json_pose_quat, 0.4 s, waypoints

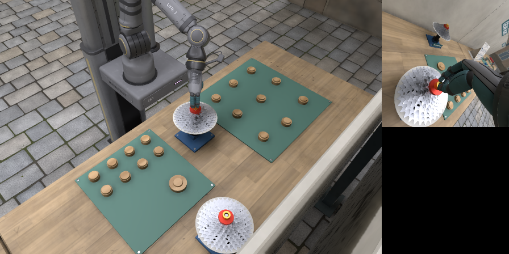R 430 -37 177, 1 -1 -100, 57 -82 1, 3, tips 12 31 104, 20 47 105, 5 46 104. Base. Camera 915 -550 892, -45 46 -77, 70 71 1
{"arm": {"position": [0.430, -0.037, 0.177], "rotation": [0.004, 0.954, 0.300, 0.002], "gripper": 0.003, "thumb": [0.012, 0.031, 0.104], "index": [0.020, 0.047, 0.105], "middle": [0.005, 0.046, 0.104]}, "base": [0.000, 0.000, 0.000]}

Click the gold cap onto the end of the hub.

{"arm": {"position": [0.429, -0.037, 0.159], "rotation": [0.002, 0.954, 0.299, 0.000], "gripper": 0.005, "thumb": [0.013, 0.031, 0.104], "index": [0.020, 0.047, 0.106], "middle": [0.005, 0.049, 0.106]}}
